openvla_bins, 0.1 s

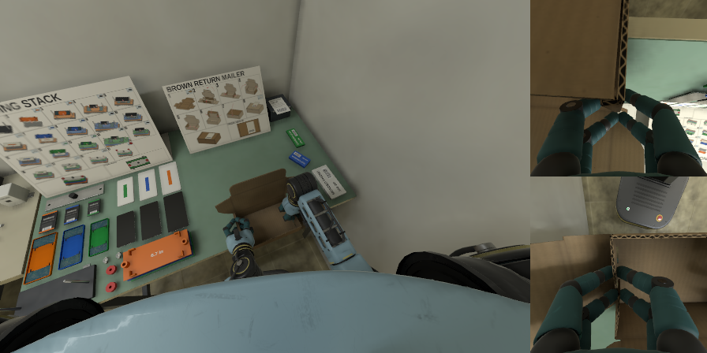R 102 140 718, 0 51 86, -93 32 -19, 0, tips 18 -11 129, 19 4 127, -19 8 128, -19 -7 128. L -100 173 674, -25 -32 91, -93 34 -14, 5, tips 18 10 131, 19 -12 130, -19 -6 130, -19 6 130. Base. Head -7 59. Camera 1579, 0 -52 -86

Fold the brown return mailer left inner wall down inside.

128 128 127 128 128 128 14 128 126 128 128 130 128 128 130 128 128 126 128 128 128 128 128 128 128 0 128 128 128 128 128 128 128 128 128 128 128 128 128 128 128 128 128
